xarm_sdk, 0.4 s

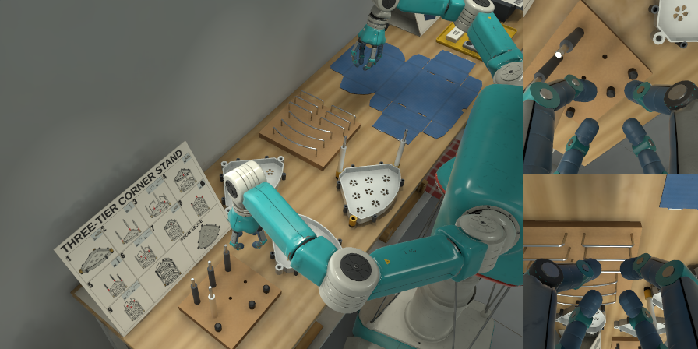R 478 -349 200, 6 30 -95, -57 79 22, 25, tips 0 -19 123, 19 0 123, 0 19 123, -19 0 123. L 522 395 207, 0 1 -100, -24 -97 -1, 34, tips 0 24 123, 24 0 123, 0 -24 123, -24 0 123. Camera 202 988 1268, 27 -57 -77, -90 -43 0
right.set_servo_cartesian([478.4, -348.9, 199.7, 167.2, 12.5, -147.0])
right.set_gripper_position(170)
right.move_thumb(0.0, -19.4, 123.2)
right.move_index(19.1, 0.0, 123.0)
right.move_middle(0.0, 19.1, 123.0)
right.move_ring(-19.1, 0.0, 123.0)
left.set_servo_cartesian([521.8, 394.5, 206.9, -179.5, 0.2, -14.0])
left.set_gripper_position(229)
left.move_thumb(0.0, 23.7, 123.1)
left.move_index(23.6, 0.0, 122.7)
left.move_middle(0.0, -23.6, 123.5)
left.move_ring(-23.6, 0.0, 123.3)

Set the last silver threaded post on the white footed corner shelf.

right.set_servo_cartesian([478.2, -348.8, 199.5, 167.2, 12.5, -147.0])
right.move_index(19.1, 0.0, 122.7)
right.move_middle(0.0, 19.1, 122.7)
right.move_ring(-19.1, 0.0, 122.7)
left.set_servo_cartesian([545.1, 500.2, 200.4, -178.8, 0.0, 20.7])
left.set_gripper_position(230)
left.move_thumb(0.0, 23.1, 123.1)
left.move_index(23.7, 0.0, 122.7)
left.move_middle(0.0, -22.9, 123.1)
left.move_ring(-23.7, 0.0, 123.0)
